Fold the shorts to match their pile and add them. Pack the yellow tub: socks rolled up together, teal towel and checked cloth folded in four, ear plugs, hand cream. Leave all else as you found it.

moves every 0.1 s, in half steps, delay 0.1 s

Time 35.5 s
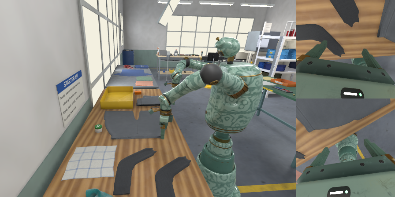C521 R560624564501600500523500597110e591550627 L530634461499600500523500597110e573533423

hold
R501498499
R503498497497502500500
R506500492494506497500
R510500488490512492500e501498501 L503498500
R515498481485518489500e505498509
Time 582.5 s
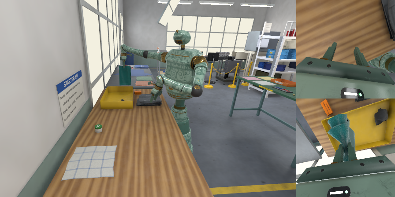C521 R432584728500600500507500400014e497547756 L515629577471594518554500584056e596590536

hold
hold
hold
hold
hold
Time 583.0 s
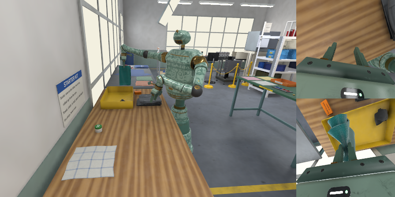C521 R432584728500600500507500400014e497547756 L515629577471594518554500584056e596590536

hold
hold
R499498511
R496500522
R496500528
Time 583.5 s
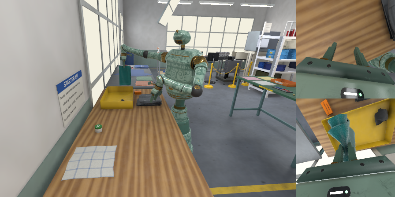C521 R432584729500600501507501400014e497547756 L515629577471594518554500584056e596590536

R497500527
R497502527
R498502524
R498502524500498500500
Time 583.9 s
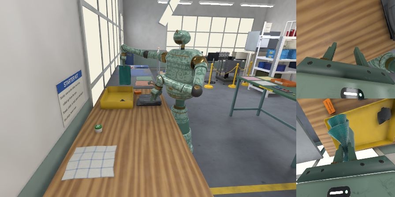C521 R431584734500600500507500400014e498547757 L515629577471594518554500584056e596590536

R496504525
R496504525
R498504524
R499504523
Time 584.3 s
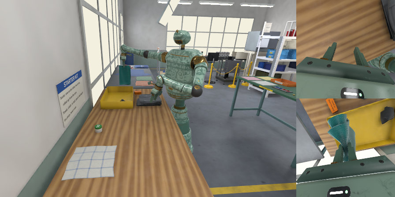C521 R430585740500600500508500400014e498547758 L515629577471594518554500584056e596590536

R499504523
R498506521501498501500
R498506521
R499506523
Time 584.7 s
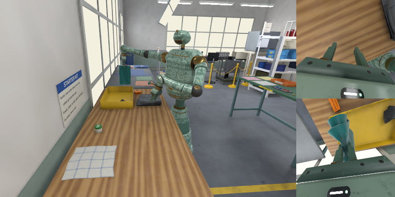C521 R430587745500600500509500400014e499547759 L515629577471594518554500584056e596590536

R499506523
R498508521
R498512521
R499516523
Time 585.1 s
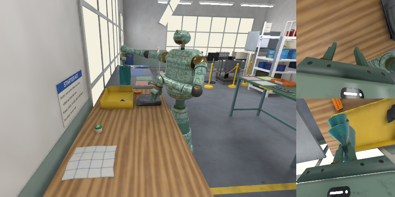C521 R429589749500600500509500400014e500548759 L515629577471594518554500584056e596590536

R499518523
R499518523
R499520523
R499524520
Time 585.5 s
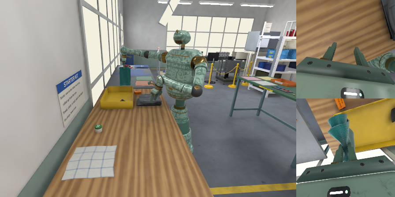C521 R429593754500600500509500400014e500548760 L515629577471594518554500584056e596590536

R499524517
R499524514
R499526514
R499526511
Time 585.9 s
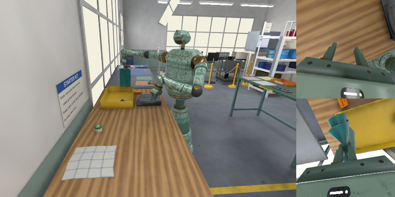C521 R428598758500600500509500400014e501549760 L515629577471594518554500584056e596590536

R501526507
R501528504
R500530503
R500530503
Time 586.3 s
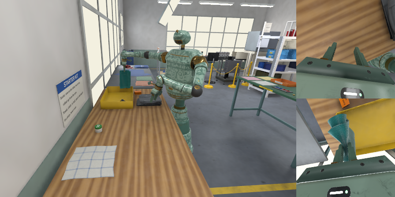C521 R428605760500600500509500400014e501549760 L515629577471594518554500584056e596590536

R501530501
R501530501
R500530500
R500528497
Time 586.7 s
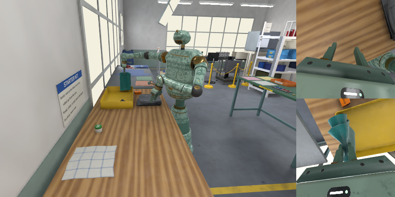C521 R428612761500600500509500400014e501551760 L515629577471594518554500584056e596590536

R502524496503500500500
R501514499
hold
hold
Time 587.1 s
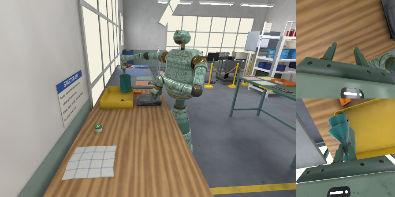C521 R428617760500600501509501400014e500552759 L515629577471594518554500584056e596590536

hold
R501506489503500500500
R502516479504498502500
R502520476506498500500
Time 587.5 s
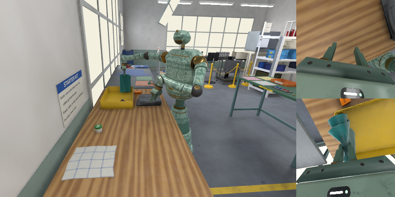C521 R428618759500600502509502400014e500552759 L515629577471594518554500584056e596590536

R504520478506500500500
R504520478506500500500
R502520479508500500500
R502518479508500500500
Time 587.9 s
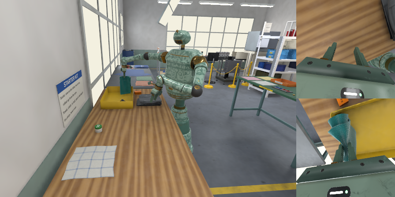C521 R429623754499600506509506401014e500553759 L515629577471594518554500584056e596590536

R502518479507500502500
R504518478507500502500
R502516476508500500500
R502516479508500500500
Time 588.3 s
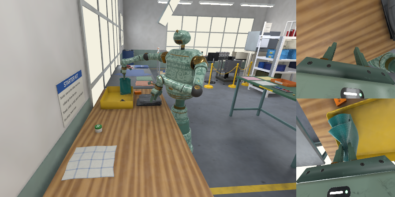C521 R429627749499599511509511401014e499554758 L515629577471594518554500584056e596590536

R502516479507500502500
R504516478507500502500
R504514478507500499500
R502514479507500499500
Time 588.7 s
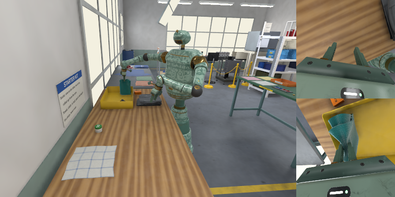C521 R430631744498599516509516402014e497556756 L515629577471594518554500584056e596590536

R501516480507500502500
R502516479507500502500
R504514480508500500500
R502516482508500500500
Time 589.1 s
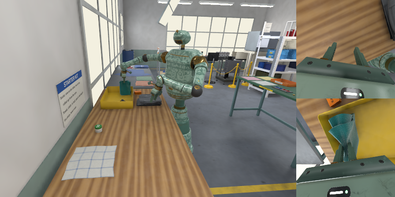C521 R430634740498598521509521403014e495558754 L515629577471594518554500584056e596590536

R502516482508500500500
R502516482508500500500
R502514482508500500500e489502485
R504514483507500502500
